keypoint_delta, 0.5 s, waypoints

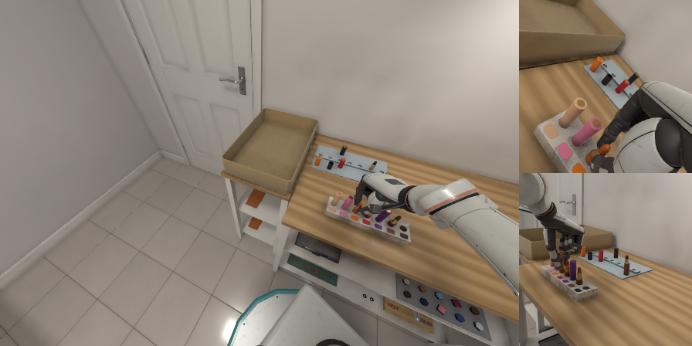R 354 542 322, 1 100 5, 4 -5 100, 1, tips 22 51 176, 23 82 178, 9 64 89, -15 61 79, -31 59 72. Base. Camera 611, 0 75 66, 100 0 0

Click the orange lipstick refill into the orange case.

R500509499500501506500501497t503522492i503478492m500500500r500500499l501500500 B500500500
